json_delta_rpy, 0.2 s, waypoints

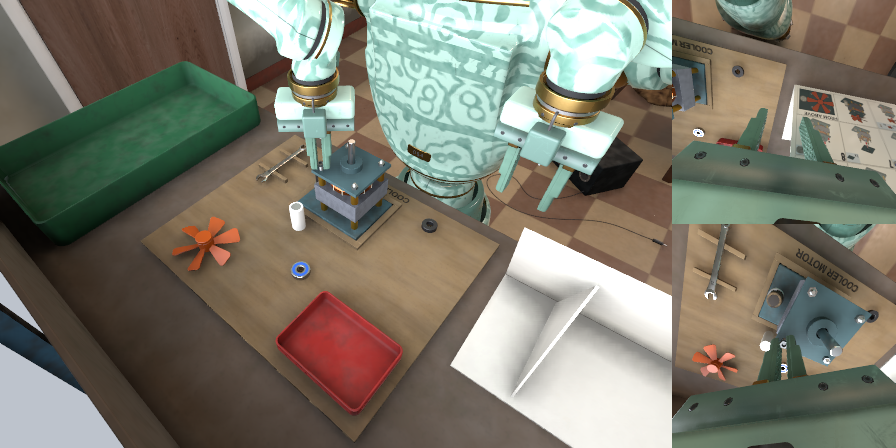R 431 -34 957, 0 0 -100, -64 77 0, 9. L 352 260 1010, 1 0 -100, -1 100 0, 46. Base. Camera 777 321 1375, -47 -44 -76, -66 75 -3

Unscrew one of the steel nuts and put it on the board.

{"right": {"position": {"x": 1.6, "y": -1.6, "z": 8.5}, "rotation": {"roll": 0.0, "pitch": 0.0, "yaw": -1.0}, "grip": 0.00}, "left": {"position": {"x": 0.0, "y": 0.0, "z": -0.1}}}
